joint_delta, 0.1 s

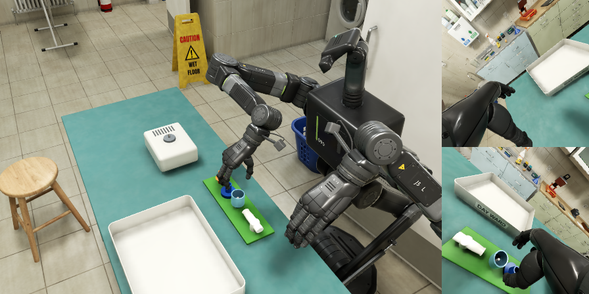R joints 120 23 -93 117 -106 88 -86, 447 -13 117, -1 0 -100, 100 2 -1, 62, tips 15 8 124, 24 85 126, 7 85 125, -10 40 66, -21 39 59. L joints 131 63 -75 94 89 -101 31, 470 358 314, 0 0 -100, -100 0 0, 96, tips 15 12 123, 21 -106 124, 4 -106 125, -13 -107 122, -28 -104 102. Torso joints 198. Base. Camera 881 755 966, -34 -70 -63, -89 45 -1

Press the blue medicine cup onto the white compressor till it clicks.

R479474484493470491524501t500500500i500501500m500500500r500500500l501500501 L501498500502500499502500 B500500500
